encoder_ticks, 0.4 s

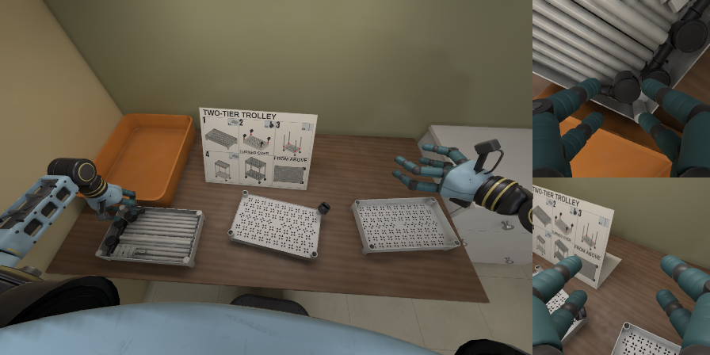R joints -21 38 27 129 79 -56 59, 471 -287 364, 75 52 -41, 57 -82 0, 69, tips 19 -43 131, 19 43 131, -19 43 131, -19 -43 131. L joints -16 56 8 89 57 -80 -62, 352 517 111, 0 0 -100, -55 84 0, 35, tips 18 25 131, 19 -26 131, -19 -25 131, -19 25 131. Torso joints 800. Base. Head 8 56. Camera 122 10 748, 55 8 -83, 14 -99 0
1809,2485,2354,3515,2946,1416,2723,69,19,-43,131,19,43,131,-19,43,131,-19,-43,131,1870,2685,2140,3061,2697,1133,1342,35,18,25,131,19,-26,131,-19,-25,131,-19,25,131,800,0,0,2048,2139,2685

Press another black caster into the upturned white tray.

1808,2485,2355,3516,2946,1416,2723,69,19,-43,131,19,43,131,-19,43,131,-19,-43,131,1928,2656,2081,2974,2674,1170,1319,35,18,25,131,19,-26,131,-19,-26,131,-19,25,131,800,0,0,2048,2138,2685
